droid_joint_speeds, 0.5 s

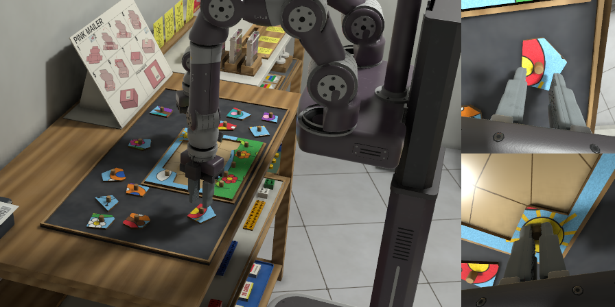R joints -12 51 31 74 0 25 68, 480 -96 38, -1 0 -100, 83 56 -1, 10. L joints 11 28 48 104 -61 0 124, 333 243 56, 0 1 -100, -96 26 0, 28. Torso joints 761. Base. Camera -156 1605 1041, 25 -82 -51, -95 -32 4

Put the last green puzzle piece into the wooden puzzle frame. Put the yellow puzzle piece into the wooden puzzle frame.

[0.01, 0.03, -0.01, -0.03, 0.00, 0.00, -0.01, 1.00, 0.00, 0.01, 0.29, -0.30, 0.02, 0.00, -0.02, 0.70, 0.000, 0.000, 0.000, 0.000]
